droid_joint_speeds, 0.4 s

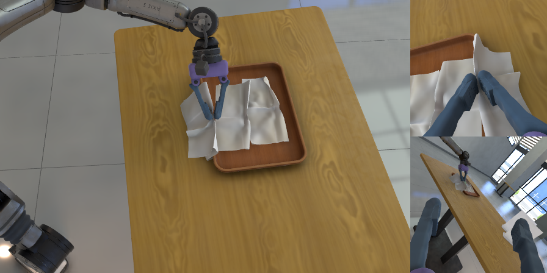R joints 24 31 -6 112 -67 75 -72, 440 -141 1023, 4 100 -7, 91 -1 40, 100. L joints -28 73 23 75 -57 67 -80, 419 598 818, 50 -53 -68, -72 -69 0, 2. Torso joints 163. Camera 787 62 1769, -31 42 -85, 81 59 0

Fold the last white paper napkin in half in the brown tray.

[0.00, 0.00, 0.00, 0.00, 0.00, 0.00, 0.00, 0.00, 0.27, 0.08, -0.33, -0.17, 0.11, -0.02, -0.07, 0.96, 0.000]
